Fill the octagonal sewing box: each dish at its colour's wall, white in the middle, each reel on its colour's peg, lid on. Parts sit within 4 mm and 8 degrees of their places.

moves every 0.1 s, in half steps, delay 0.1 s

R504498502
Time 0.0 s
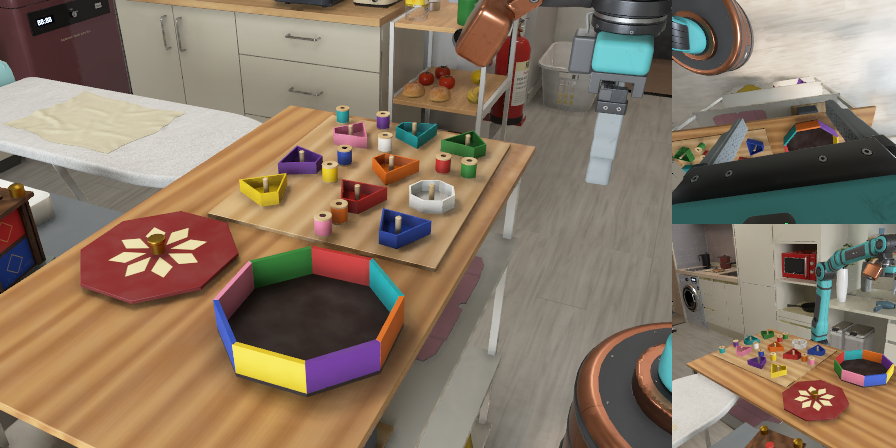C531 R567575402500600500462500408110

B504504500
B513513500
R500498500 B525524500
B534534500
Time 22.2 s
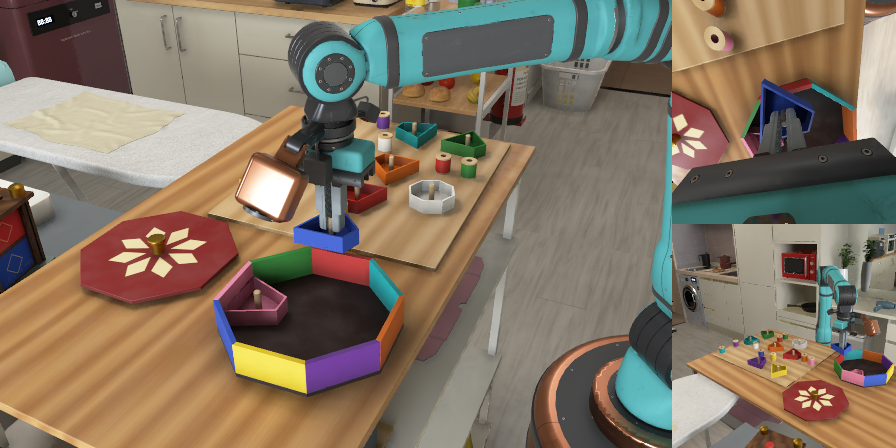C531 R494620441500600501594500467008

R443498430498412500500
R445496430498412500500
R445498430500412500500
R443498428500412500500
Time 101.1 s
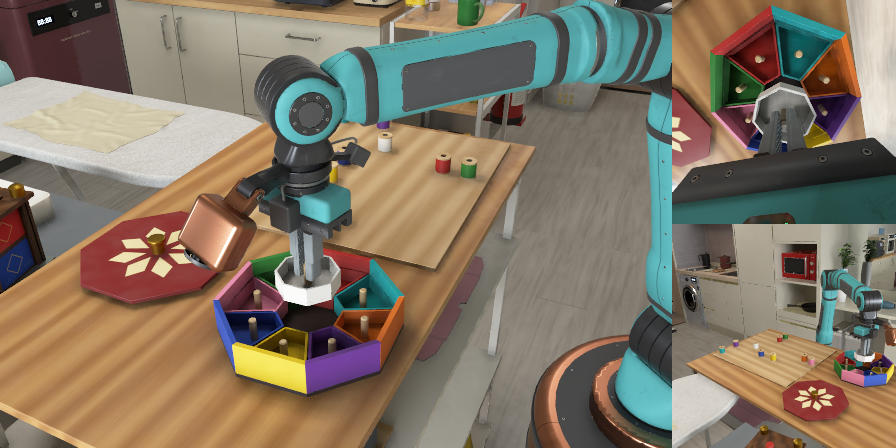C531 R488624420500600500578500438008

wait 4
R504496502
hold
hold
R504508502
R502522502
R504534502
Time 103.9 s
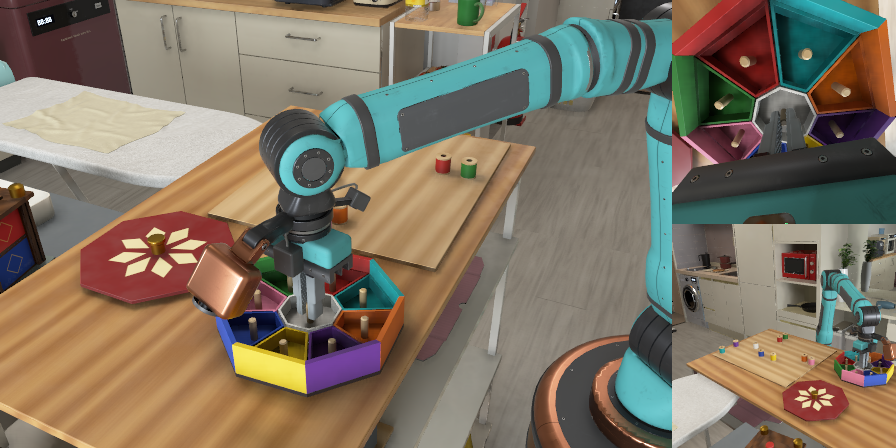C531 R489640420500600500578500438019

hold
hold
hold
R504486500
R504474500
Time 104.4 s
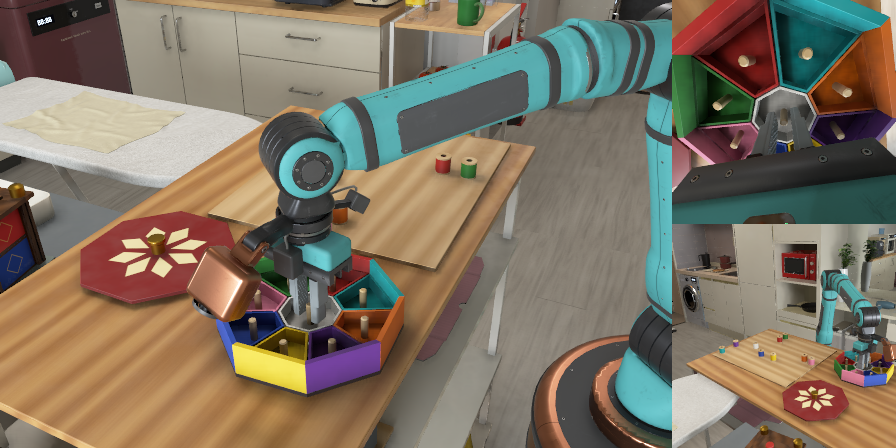C531 R488640420500600500578500438019

R504456500
R504444504
R503438522
R505436546500500500523
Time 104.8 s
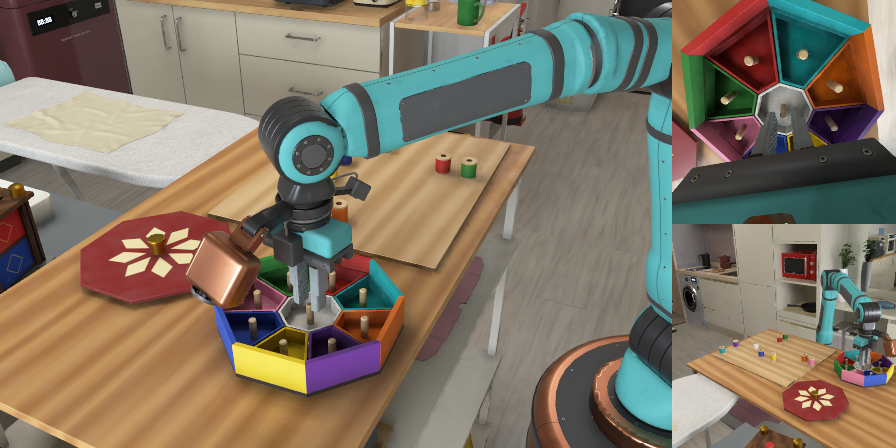C531 R489632421500600500578500438019

R508444589
R509456627
R511472657
R512484671
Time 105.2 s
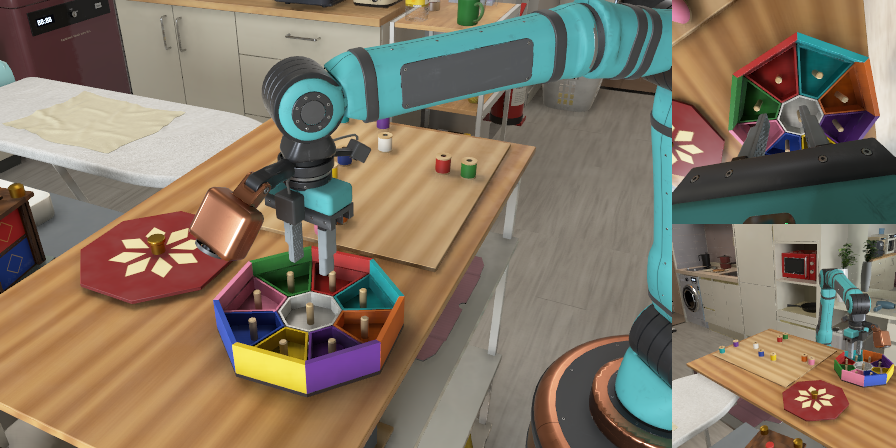C531 R490626440500600499578500438042

R514494677
R514500677
R513512667
R512528649
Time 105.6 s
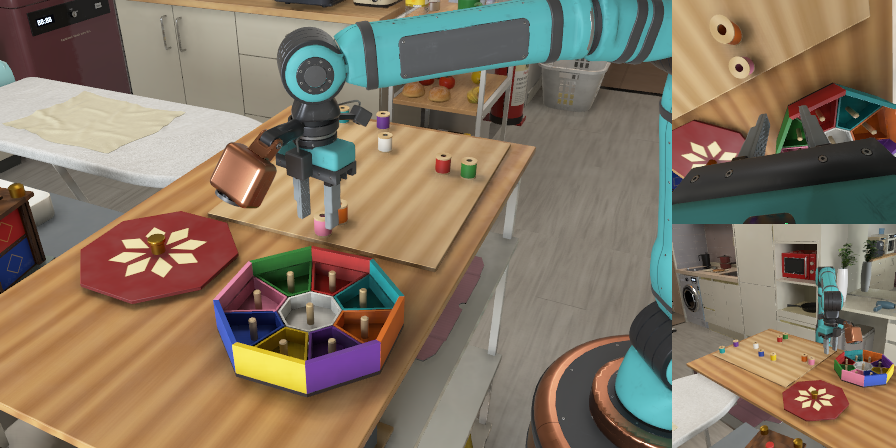C531 R491626463500600499578499438042

R509542609
R507550569
R504546534
R503536514
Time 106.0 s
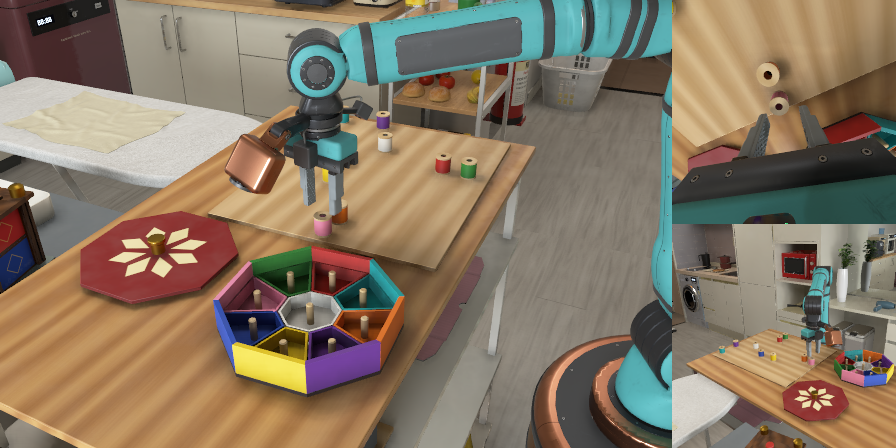C531 R492633477500600499578499438042

R504522506
hold
hold
hold
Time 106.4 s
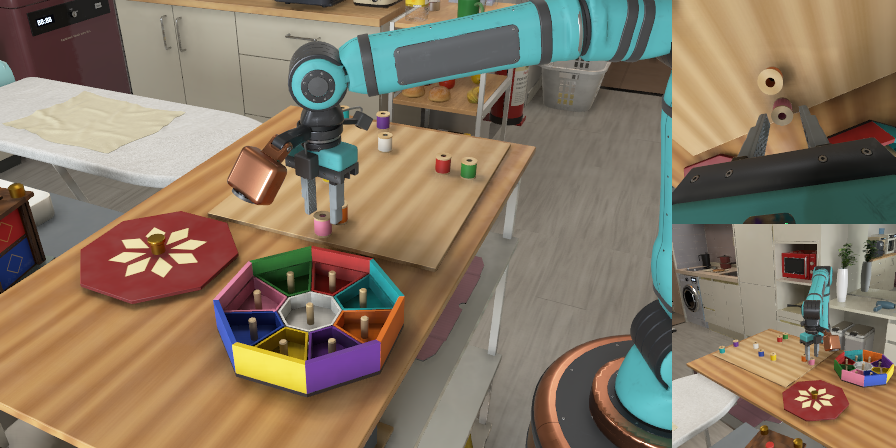C531 R492636478500600500578500438042

hold
R500504502
R500510504
R500512506
R502510504
hold
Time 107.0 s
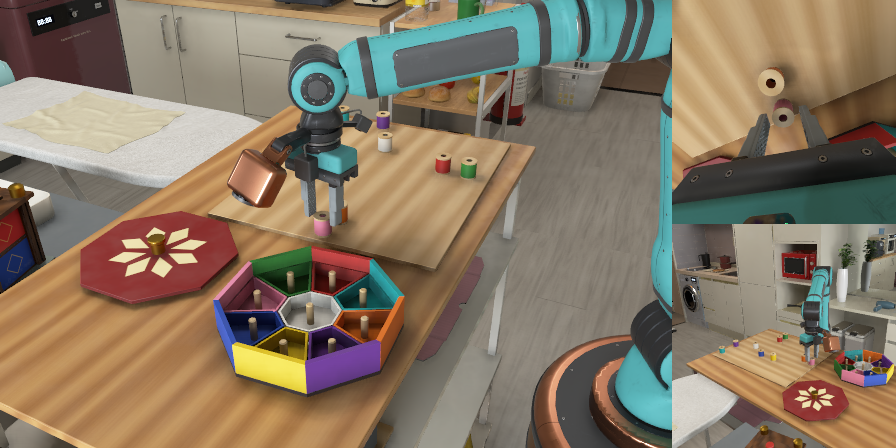C531 R492638478500600500578500438042

hold
hold
R502498500500500500460
R502496500500500500460
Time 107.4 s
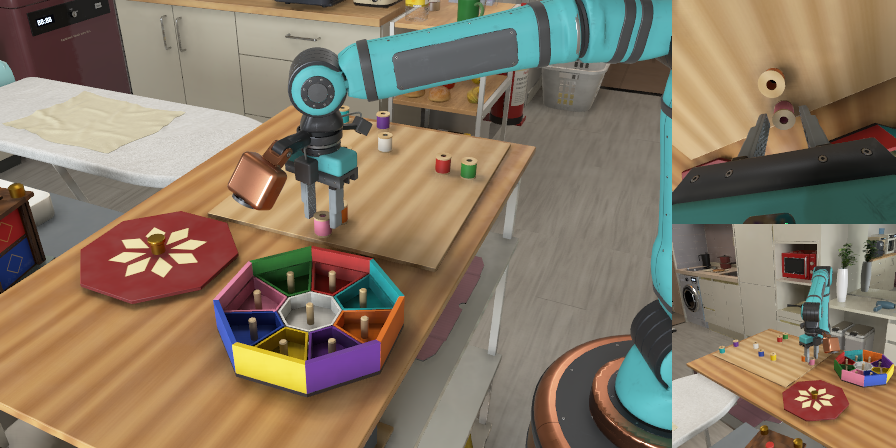C531 R492638478500600500578500438042

R502496502500500500463
hold
hold
hold
R502498500
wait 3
R504484500
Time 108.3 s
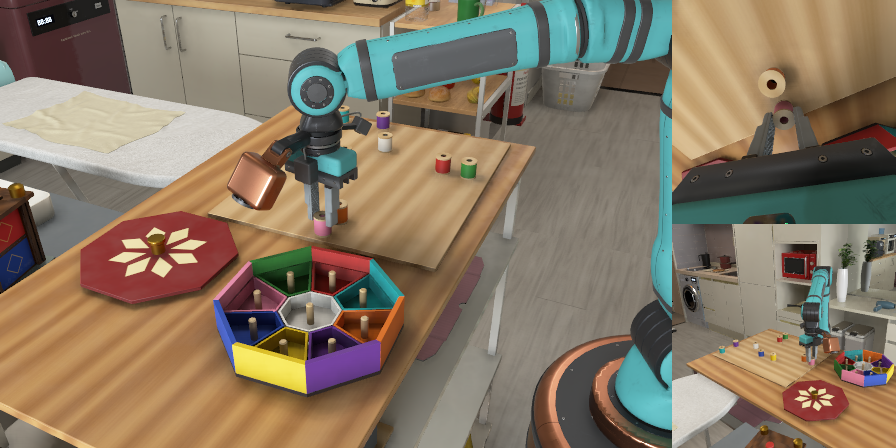C531 R492638478500600500578500438027

R504468500
R504448500
R502432498
R495422486
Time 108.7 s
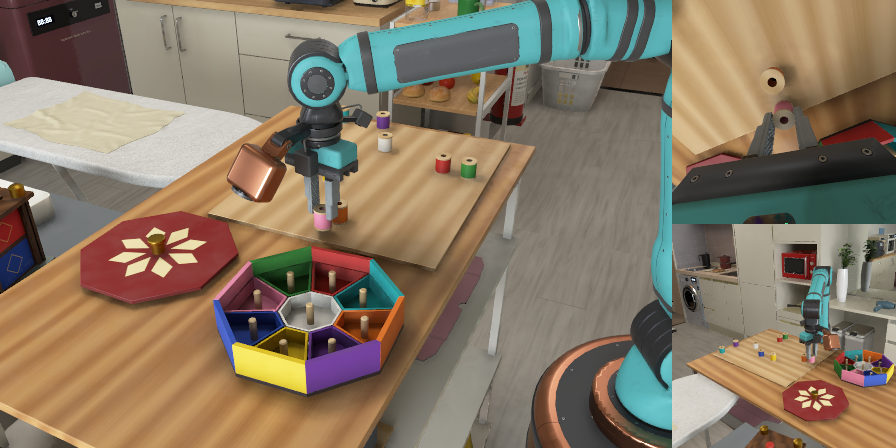C531 R492632478500600500578500438027

R486420467
R473430432
R459444399
R447462370
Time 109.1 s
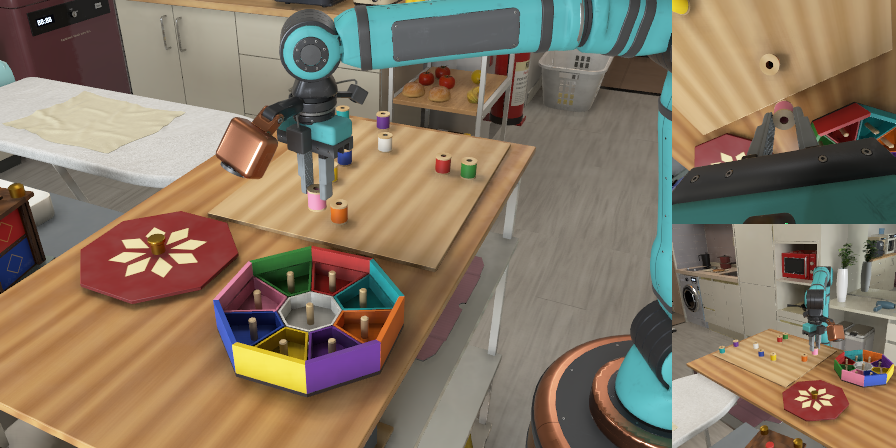C531 R487621468500600500578500438027

R442478356
R440490350
R440496352
R443500360
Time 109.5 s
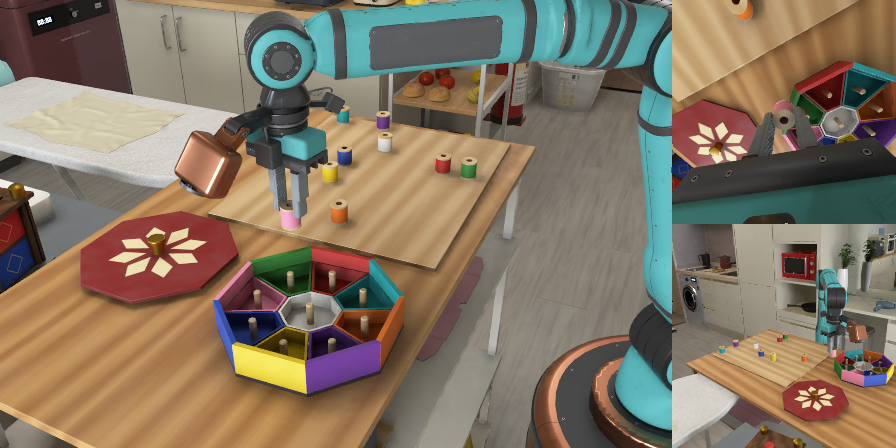C531 R479619448500600500578500438027

R448506374
R461514399
R473518428
R487514459
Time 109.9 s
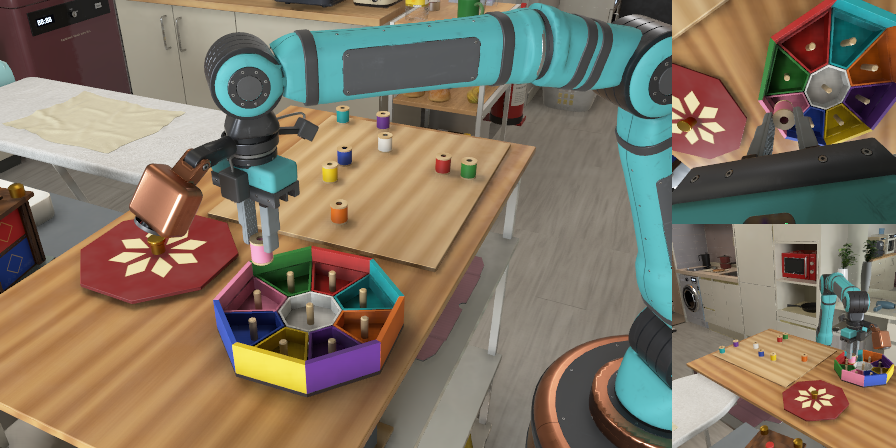C531 R471622430501600500578500438027

hold
R500500494
hold
hold
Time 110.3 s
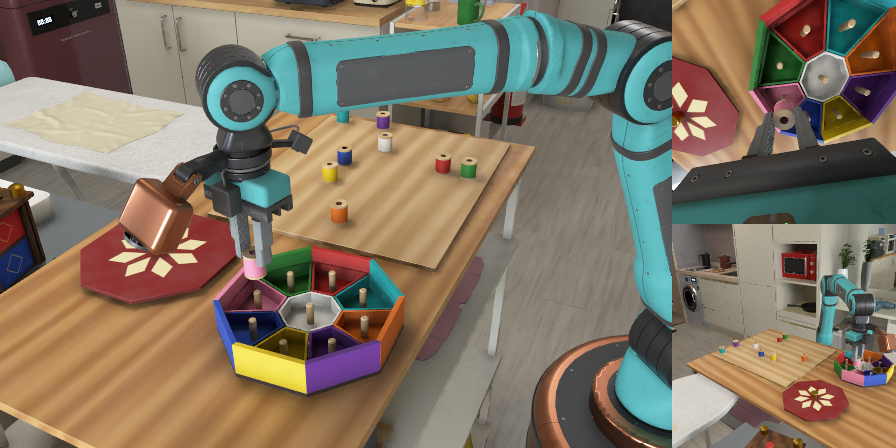C531 R470622428500600500578500438027

R502510500
R502524500
R502534500
R502536500
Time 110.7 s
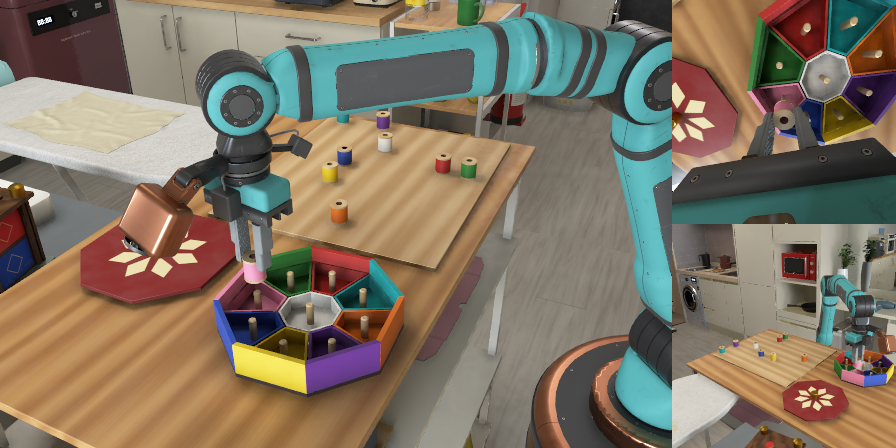C531 R470626428500600500578500438027

R502530500
R504522500
R504514500
hold
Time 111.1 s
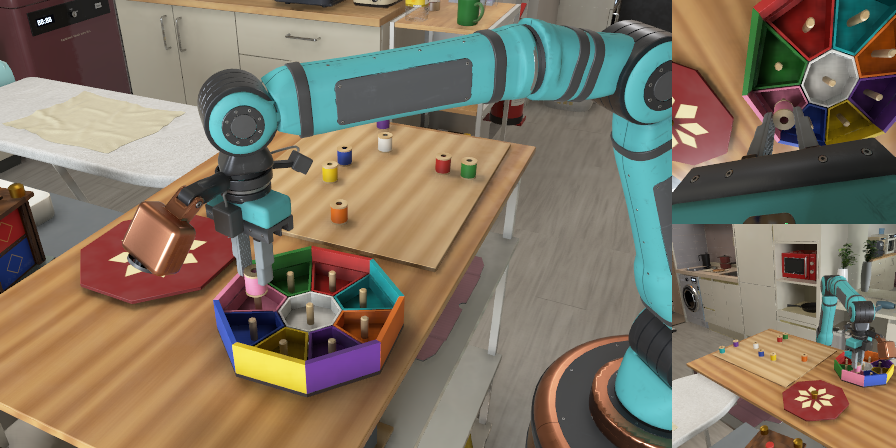C531 R470630428500600500578500438027

R502500502
hold
hold
hold
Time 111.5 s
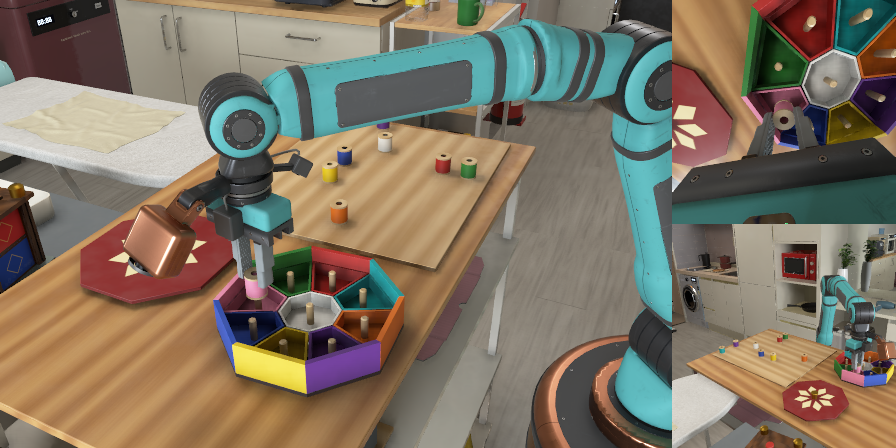C531 R470631428500600500578500438027

R504510502
R504524502
R504536502
R502538502
R502528500
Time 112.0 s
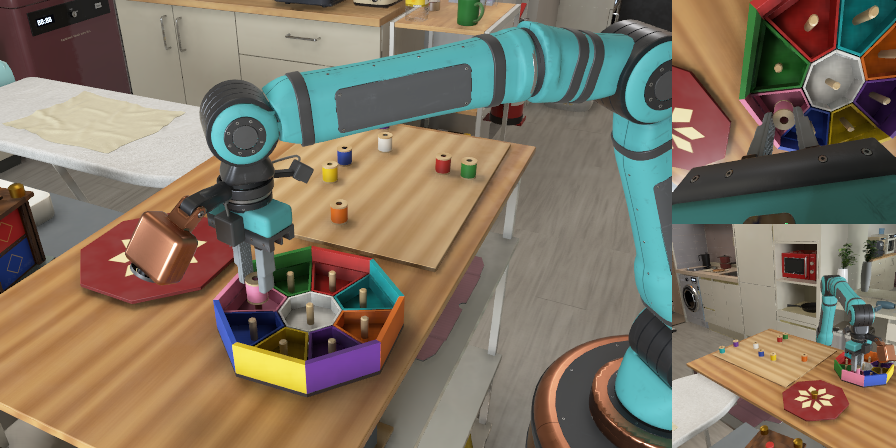C531 R470635428500600500578500438027

R502516500500500500510
R504506500500500500509
hold
R502498502
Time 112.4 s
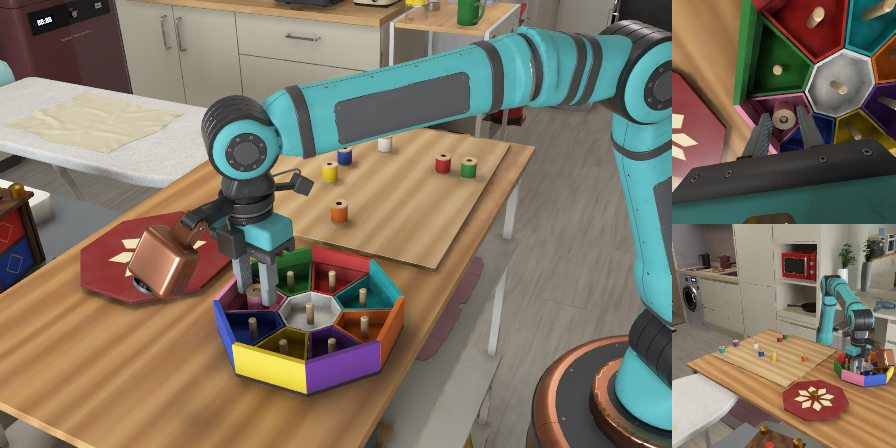C531 R470638428501600500578500438036

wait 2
R502490500
R502480500
R502468500
R504460504
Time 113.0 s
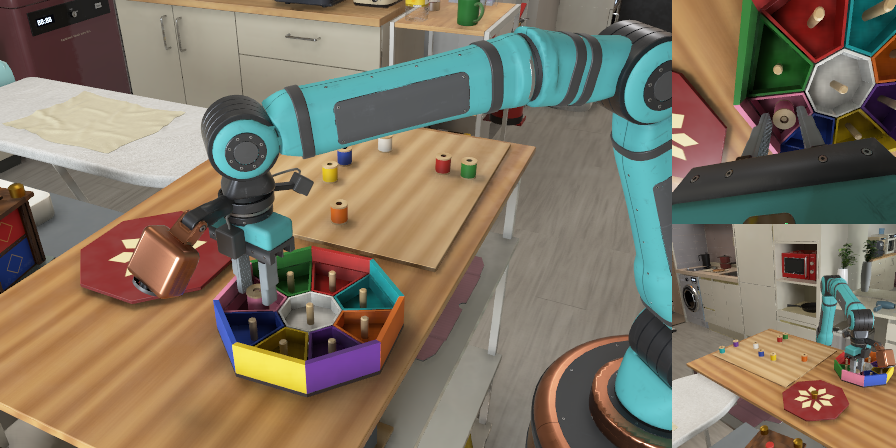C531 R470636428500600500578500438036

R509450519
R513444541500500502507
R525446582
R534458623
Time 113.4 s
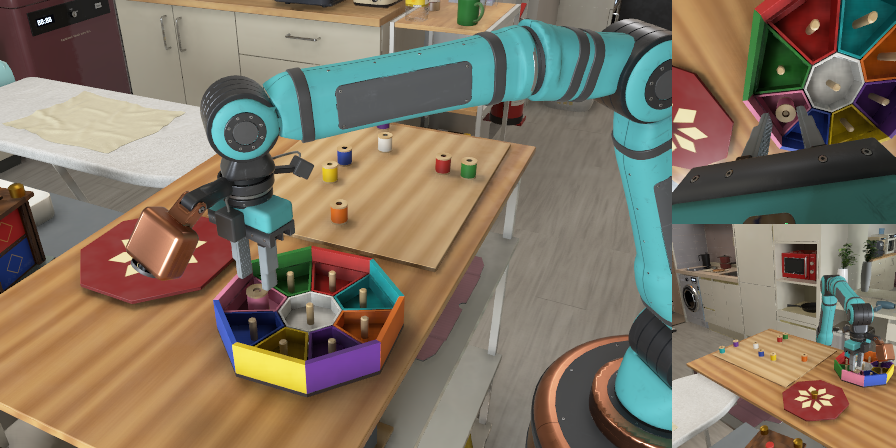C531 R471630431500600500578500438043

R544472655500500500500
R548484674
R552492680
R552496682
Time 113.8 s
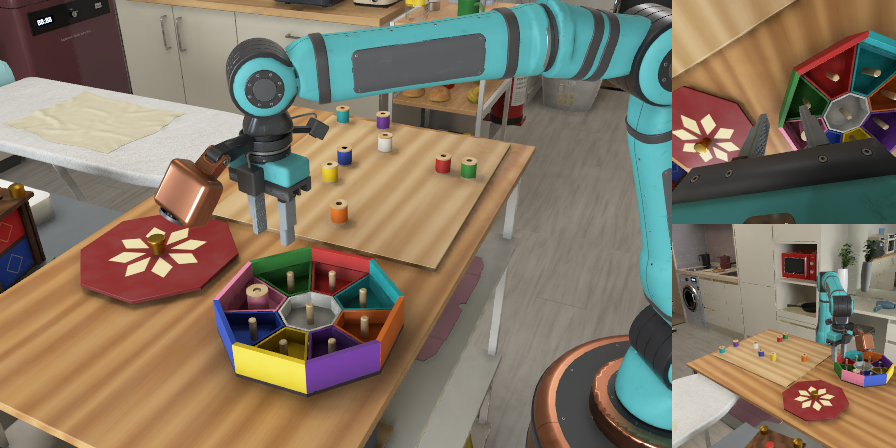C531 R477625454500600500578500438043

R552496684
R552498686
R552496686
R552498686
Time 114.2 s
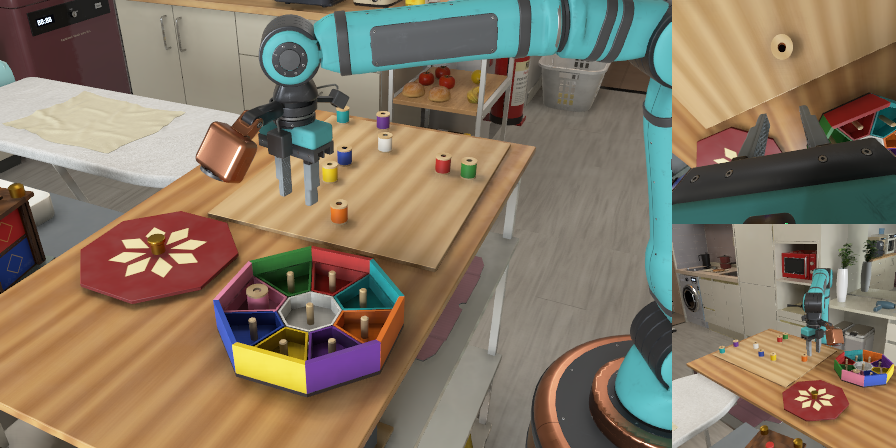C531 R485625482500600499578500438043

R552496686
R552498686
R552498686
R552500684
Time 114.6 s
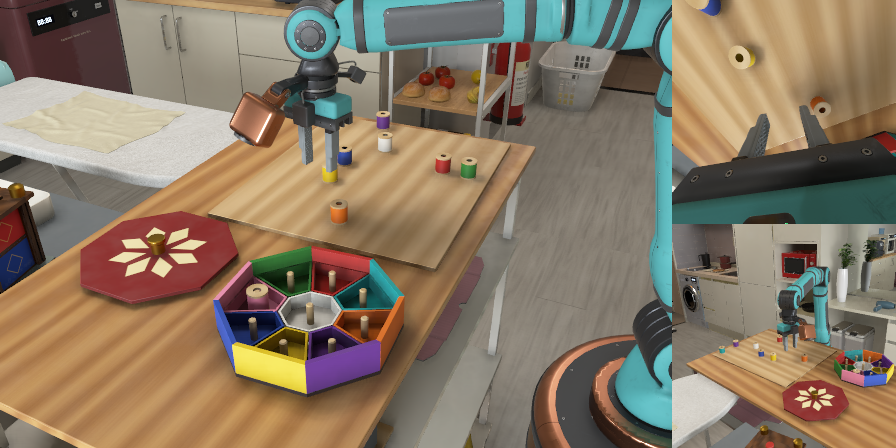C531 R492625510500600499578500438043

R548510676
R545522661
R534540623
R523552582
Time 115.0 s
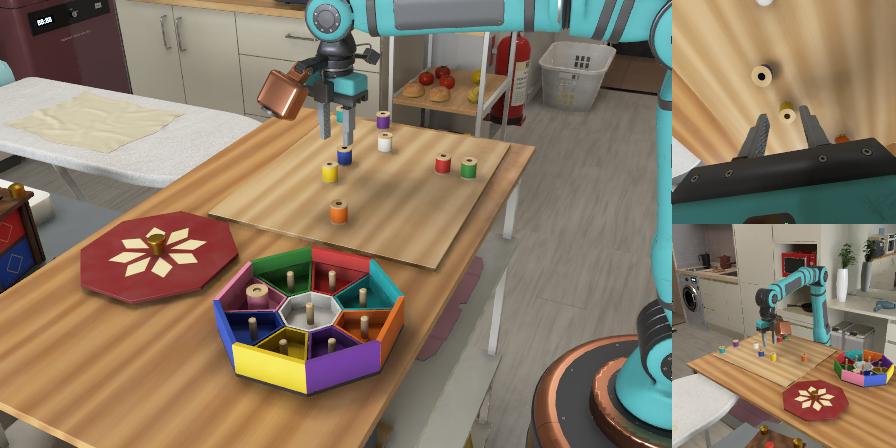C531 R500627536500600499578500438043

R511550541
R507542518
hold
hold
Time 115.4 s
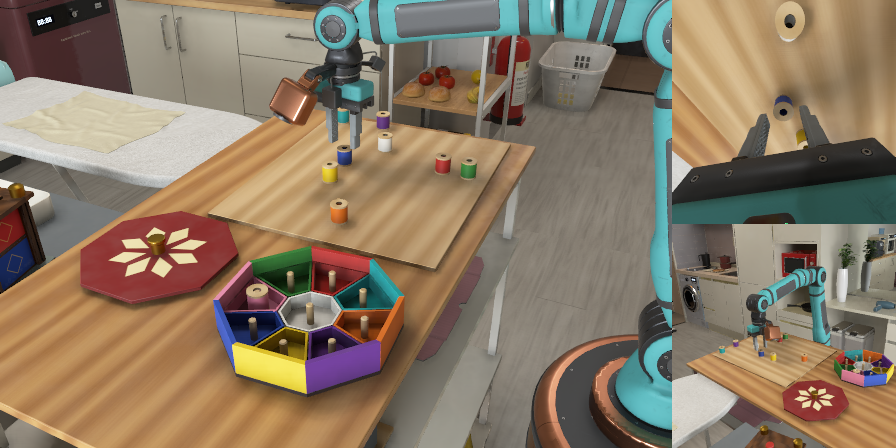C531 R502635544500600500578500438043

R502502500
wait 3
R502498498
R500498496
hold
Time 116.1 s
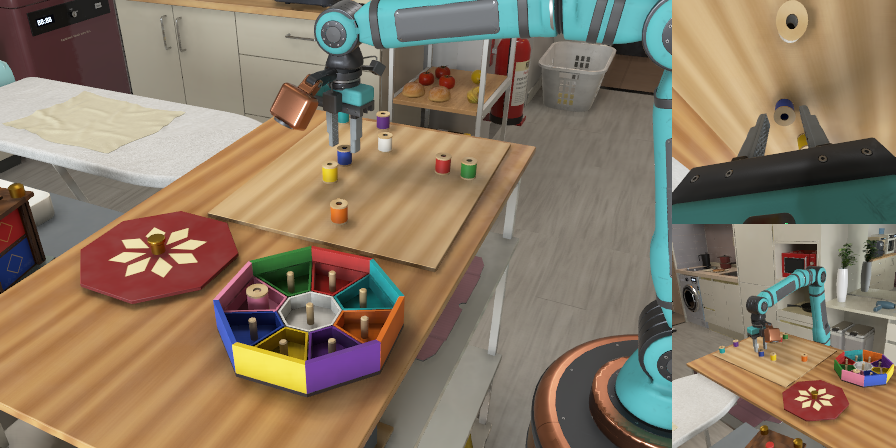C531 R502636544500600500578500438043

hold
hold
hold
R502506500
R504512500
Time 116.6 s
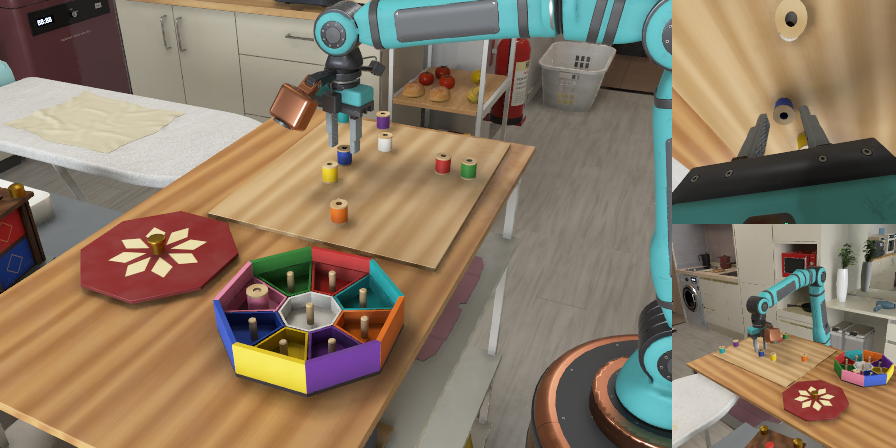C531 R502636544500600500578500438043

R504512500
R502508500
hold
hold
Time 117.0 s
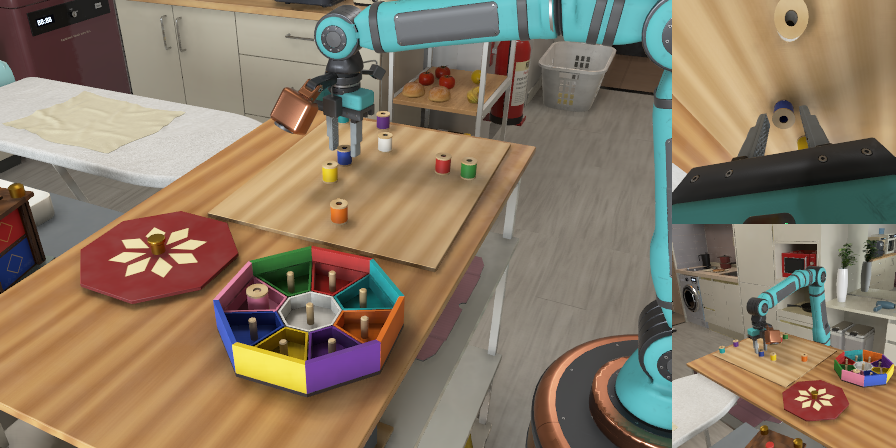C531 R502638544500600500578500438043

R502500498500500500460
R502498498500500500460
R502498498500500500467
hold
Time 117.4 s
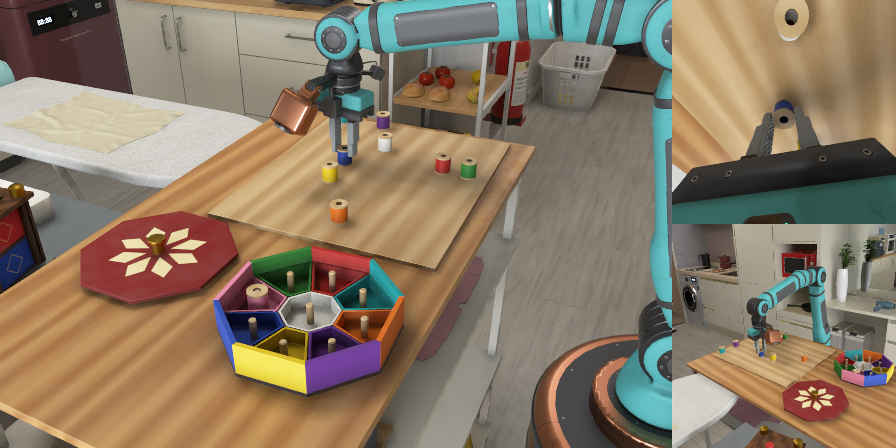C531 R502638544500600500578500438029

R502498500
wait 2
R502484500
R502470500
R502448500
R502434496
R497422478
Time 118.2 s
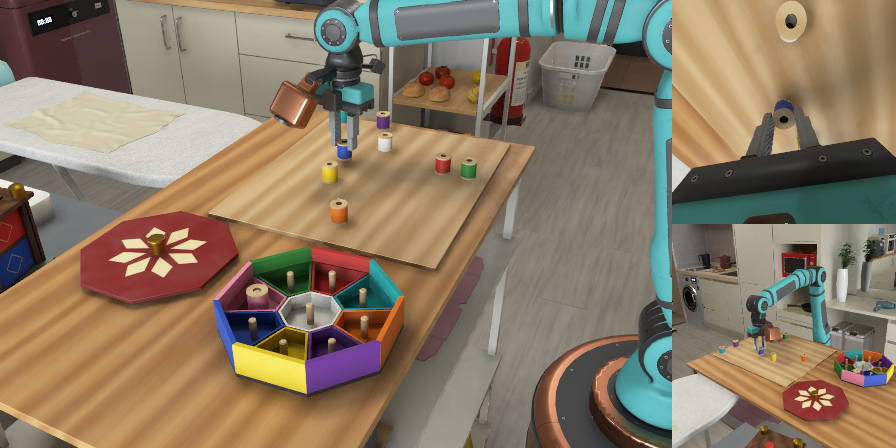C531 R502633544500600500578500438029

R491416453
R480426410
R471444370
R465466341
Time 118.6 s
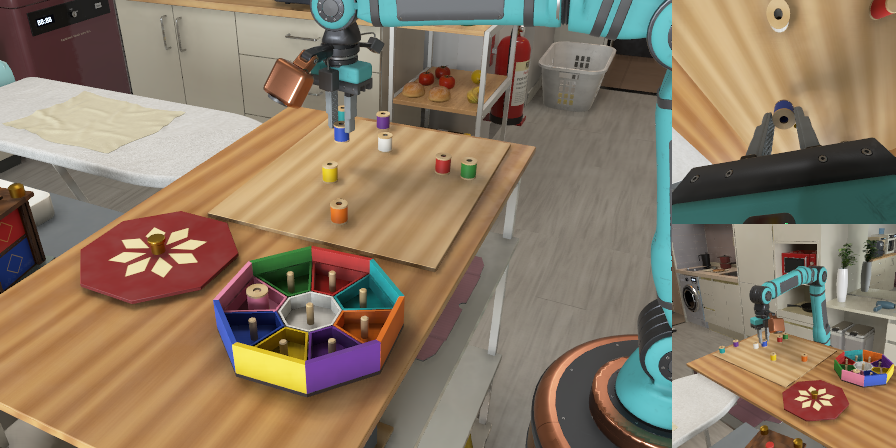C531 R499621534500600500578500438029

R462482327
R460492321
R460496319
R460498319
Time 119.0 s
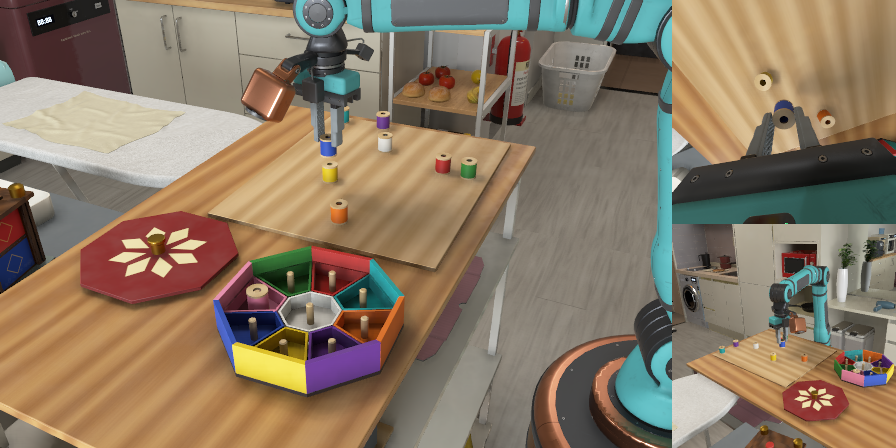C531 R493619507500600501578500438029

R460498319
R460498319
R460500319
R460500319
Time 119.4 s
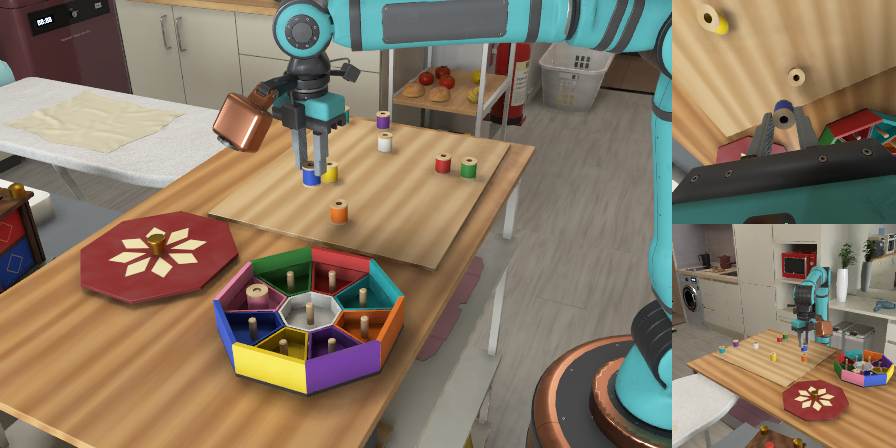C531 R486619479500600501578500438029

R460500319
R460498319
R460498321
R458498321
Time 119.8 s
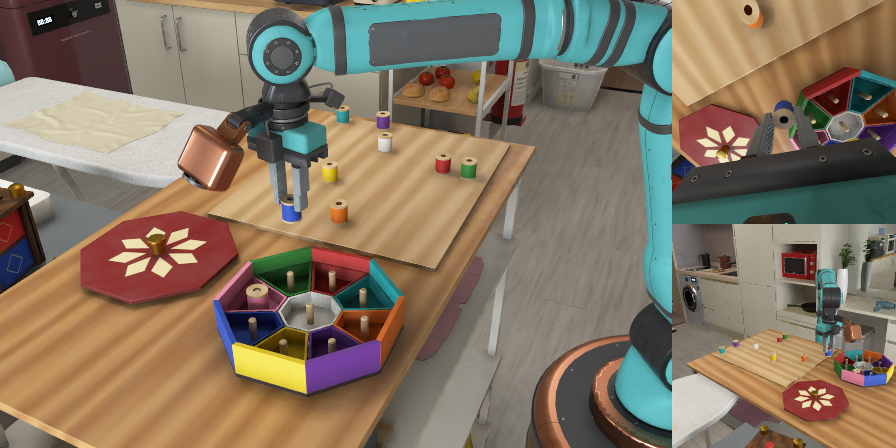C531 R480619451500600501578500438029

R460500321
R462502327
R467506341
R472512374
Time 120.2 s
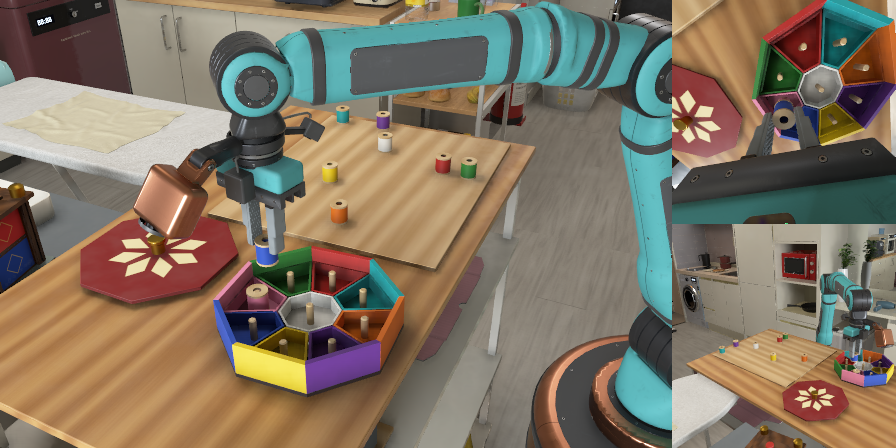C531 R472620422500600501578500438029

R480518408
R490516447
R496508474
hold
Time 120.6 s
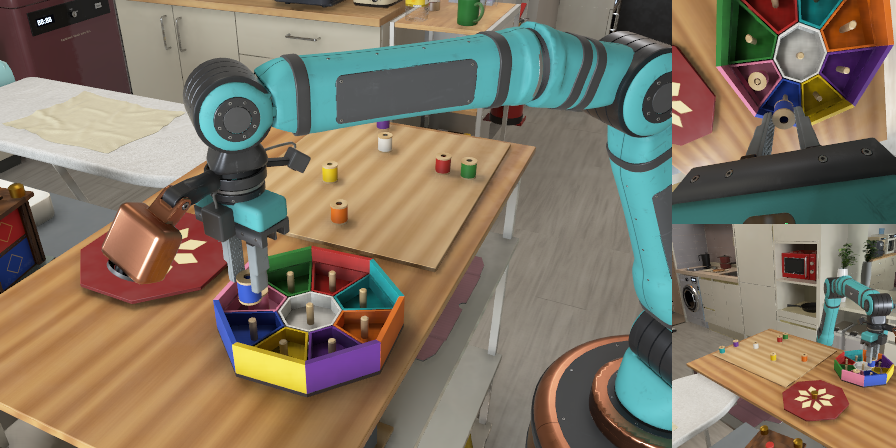C531 R470622413500600500578500438029

hold
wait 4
R504498502
R504496504
hold
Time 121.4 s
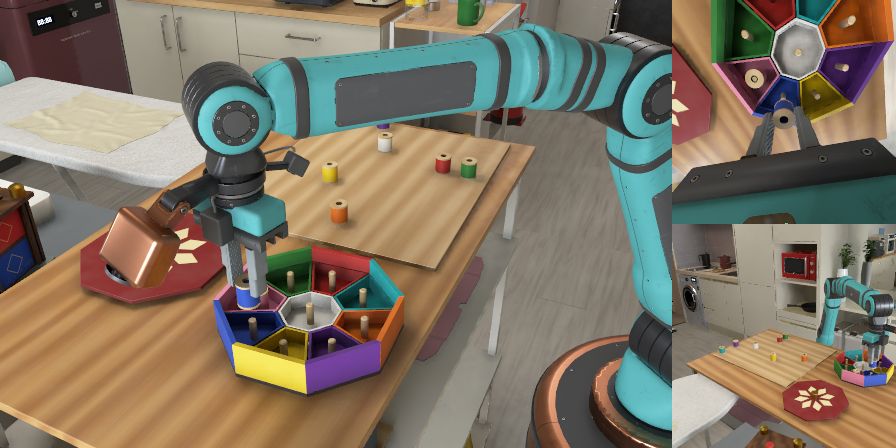C531 R470623412500600500578500438029

hold
hold
hold
R504510500
R504524500
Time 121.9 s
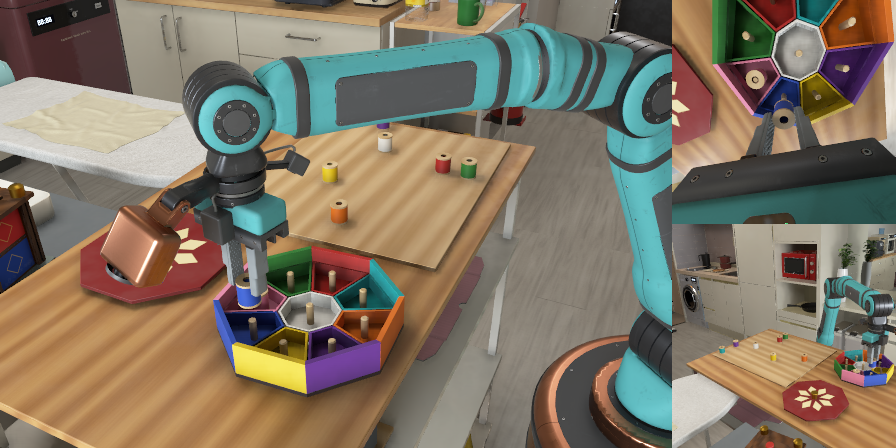C531 R470623413500600500578500438029

R504534500
R504536500
R504530502
R502524502
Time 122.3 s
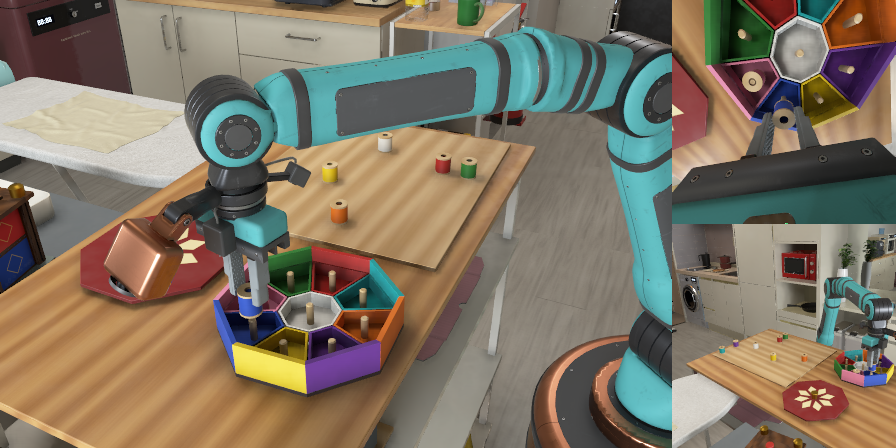C531 R470628413500600500578500438029

R502514502
hold
hold
hold
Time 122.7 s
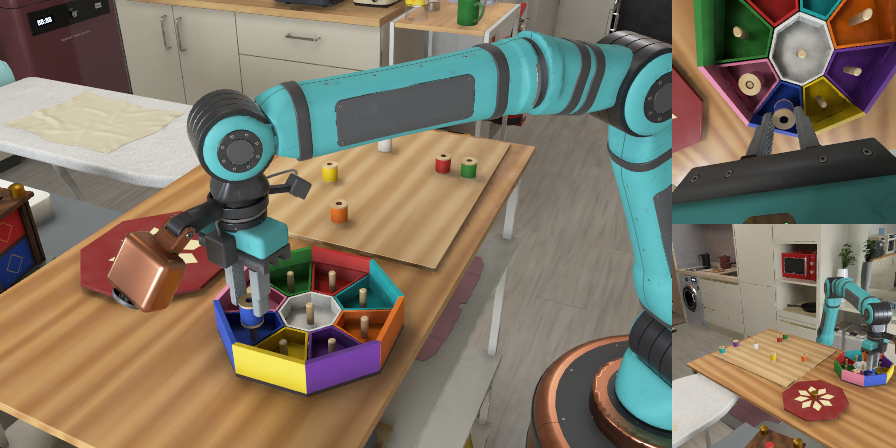C531 R470631413500600500578500438029

hold
R502510500
R502524500
R502536500
R502536500
